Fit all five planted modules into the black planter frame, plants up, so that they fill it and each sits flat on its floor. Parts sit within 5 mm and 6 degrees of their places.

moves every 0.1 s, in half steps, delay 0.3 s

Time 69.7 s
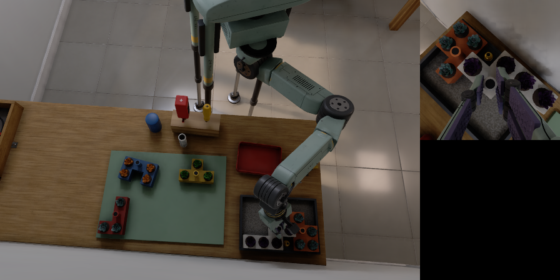C570 R561747260526590466421500438018e606711345

R498510502
R498510500
R498510500
R500510500
R500510500
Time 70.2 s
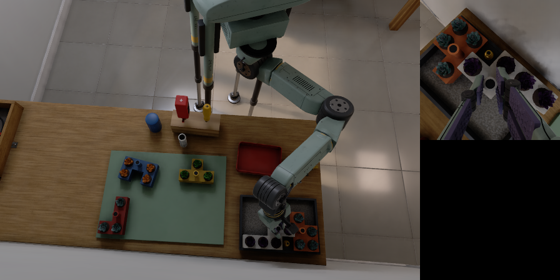C570 R561750260526590466421500438018e606712345

R500512500
R500512500
R502510500
R500508500
R500508500
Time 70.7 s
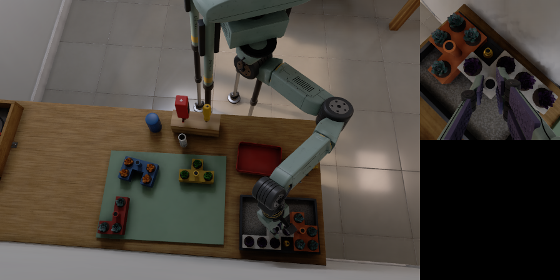C570 R561753260526591466421500438018e607713345

R500506500
hold
hold
R500502500500500500514
R500502500500500500509
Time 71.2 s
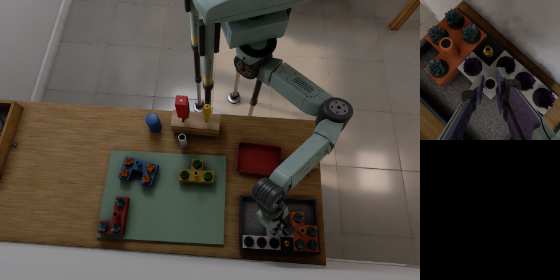C570 R561756260526590466421500438018e607715345

hold
hold
hold
hold
hold
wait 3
